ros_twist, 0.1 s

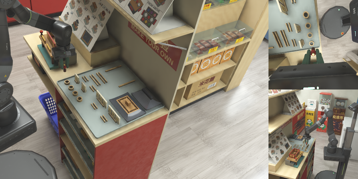R 440 14 141, 0 -1 -100, -97 26 0, 18. Base. Camera -240 -1009 1179, 57 44 -69, 70 -70 12

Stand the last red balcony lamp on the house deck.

twist: {linear: {x: 0.045, y: 0.224, z: 0.043}, angular: {x: 0.00, y: 0.00, z: 0.00}}
gripper: {position: 0.000}
cmd_vel: {linear: {x: 0.000, y: 0.000}, angular: {z: 0.00}}
